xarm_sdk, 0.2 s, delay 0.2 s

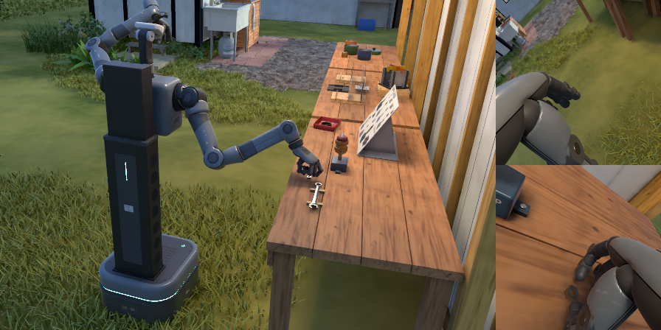R -9 -783 861, -1 -2 -100, -29 -96 2, 15, tips 17 25 108, 26 68 109, 6 44 75, -13 40 67. L 577 184 1253, 0 0 -100, -100 -1 0, 96, tips 17 13 122, 29 -106 123, 6 -107 125, -18 -107 121. Base. Camera -1837 -1077 1719, 87 27 -41, 31 -95 4
right.set_servo_cartesian([-9.0, -783.2, 861.5, 179.0, 0.1, -17.0])
right.set_gripper_position(130)
right.move_thumb(17.5, 24.6, 108.1)
right.move_index(25.9, 67.9, 108.7)
right.move_middle(5.6, 43.7, 74.8)
right.move_ring(-13.1, 39.9, 66.5)
left.set_servo_cartesian([577.2, 184.2, 1253.1, 179.9, -0.2, -89.7])
left.set_gripper_position(850)
left.move_thumb(16.9, 12.7, 121.9)
left.move_index(29.1, -106.0, 123.5)
left.move_middle(5.6, -106.9, 124.6)
left.move_ring(-18.0, -107.0, 121.0)
base.move(0.0, 0.0, 0.0)

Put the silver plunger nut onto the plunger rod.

right.set_servo_cartesian([-8.9, -783.4, 855.6, 178.9, 0.1, -16.9])
right.set_gripper_position(128)
right.move_thumb(17.4, 24.8, 108.0)
right.move_index(25.8, 68.0, 108.7)
right.move_middle(5.6, 43.6, 75.4)
right.move_ring(-13.2, 40.0, 66.4)
left.set_servo_cartesian([577.5, 184.2, 1252.9, 179.9, -0.2, -89.7])
